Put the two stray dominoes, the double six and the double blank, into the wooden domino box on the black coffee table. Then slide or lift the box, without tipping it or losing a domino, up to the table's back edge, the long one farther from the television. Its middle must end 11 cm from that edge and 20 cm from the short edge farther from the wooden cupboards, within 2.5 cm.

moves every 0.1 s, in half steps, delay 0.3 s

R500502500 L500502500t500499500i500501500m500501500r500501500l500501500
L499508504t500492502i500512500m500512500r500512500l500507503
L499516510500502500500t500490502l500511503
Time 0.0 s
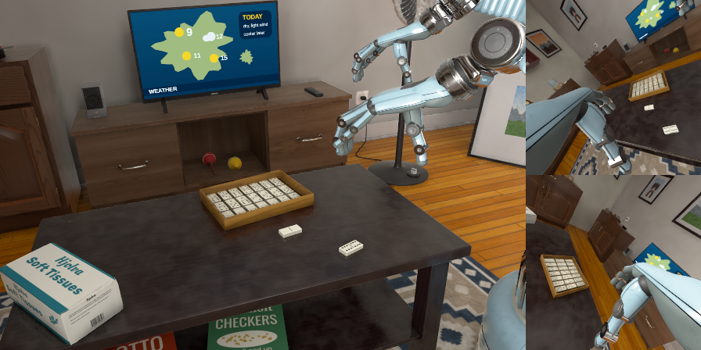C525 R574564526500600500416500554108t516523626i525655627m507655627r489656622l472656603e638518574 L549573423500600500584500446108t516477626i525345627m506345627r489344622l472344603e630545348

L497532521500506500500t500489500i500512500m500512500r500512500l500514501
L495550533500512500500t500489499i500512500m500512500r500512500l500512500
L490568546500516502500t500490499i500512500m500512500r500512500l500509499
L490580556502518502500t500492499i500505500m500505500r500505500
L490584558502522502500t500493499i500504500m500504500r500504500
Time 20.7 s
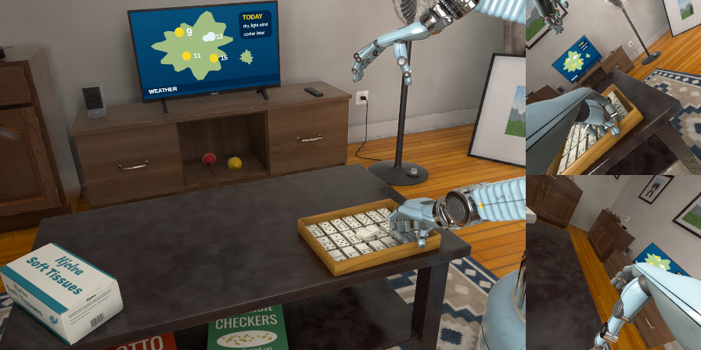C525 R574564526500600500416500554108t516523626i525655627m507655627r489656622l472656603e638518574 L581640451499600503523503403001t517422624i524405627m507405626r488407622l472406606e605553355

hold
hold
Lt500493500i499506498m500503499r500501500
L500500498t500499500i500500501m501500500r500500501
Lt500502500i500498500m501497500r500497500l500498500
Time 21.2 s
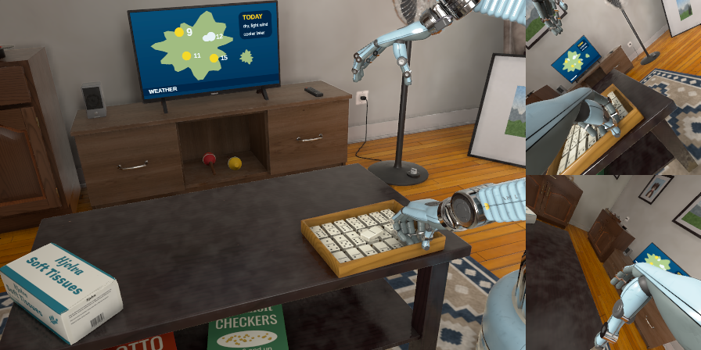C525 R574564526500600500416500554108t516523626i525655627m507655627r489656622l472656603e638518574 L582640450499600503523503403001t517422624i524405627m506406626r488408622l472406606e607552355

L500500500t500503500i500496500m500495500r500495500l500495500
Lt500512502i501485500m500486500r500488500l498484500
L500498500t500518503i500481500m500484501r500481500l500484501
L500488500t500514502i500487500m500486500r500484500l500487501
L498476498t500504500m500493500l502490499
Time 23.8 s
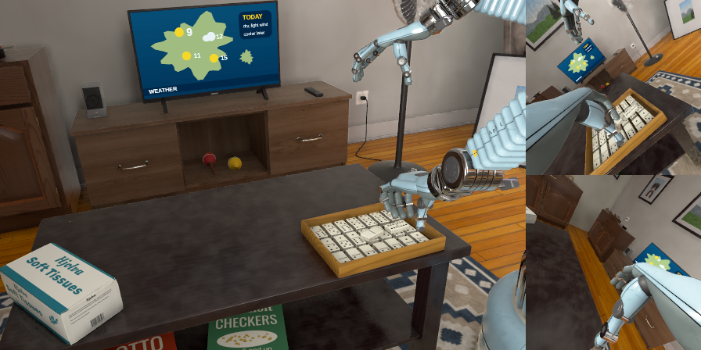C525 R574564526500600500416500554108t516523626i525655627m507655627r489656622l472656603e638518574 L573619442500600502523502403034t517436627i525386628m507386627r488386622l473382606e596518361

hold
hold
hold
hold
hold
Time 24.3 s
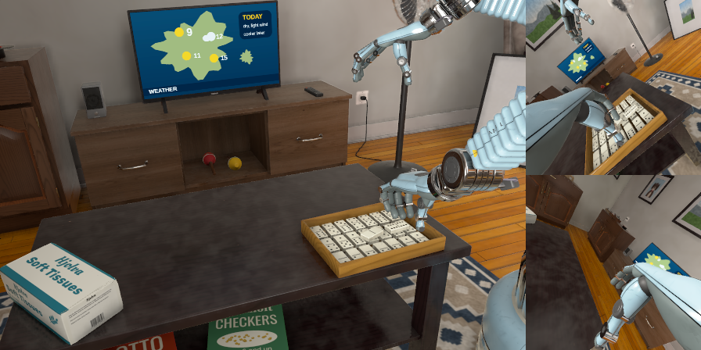C525 R574564526500600500416500554108t516523626i525655627m507655627r489656622l472656603e638518574 L573619442500600502523502403034t517436627i525386628m507386627r488386622l473382606e596518361

done
